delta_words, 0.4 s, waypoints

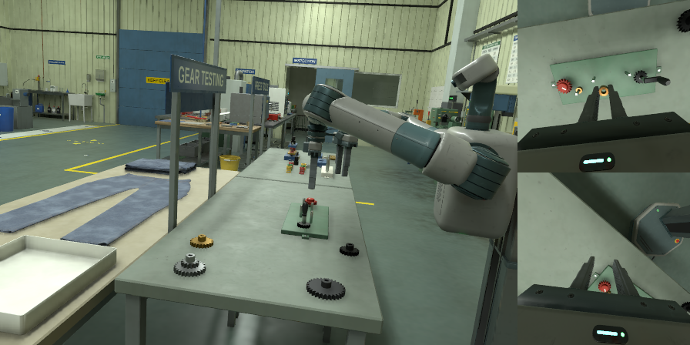R 376 315 1704, 0 100 -1, 34 -1 -94, 44. L 224 331 1492, 0 100 -1, -17 -1 -99, 21. Base. Camera 471, 1 20 98, 100 -7 0

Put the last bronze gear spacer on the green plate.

R right 0 L right 12 down 50 away 31 tipaway 0 close 21 B500500500
